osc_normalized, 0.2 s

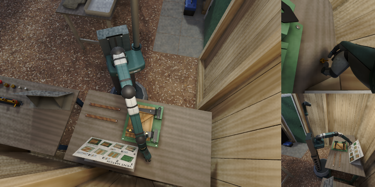R 813 1 861, 13 -30 -94, 91 41 -1, 10, tips 18 29 106, 18 65 107, 6 43 74. Base. Camera 803 -15 2198, -37 9 -92, 26 96 -1

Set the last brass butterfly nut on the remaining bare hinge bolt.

[0.000, 0.000, -0.005, 0.000, 0.000, 0.000, 0.79, 0.000, 0.000, 0.000, 0.000, 0.000, 0.000, 0.000, 0.000, 0.000, 0.000, 0.000, 0.000]
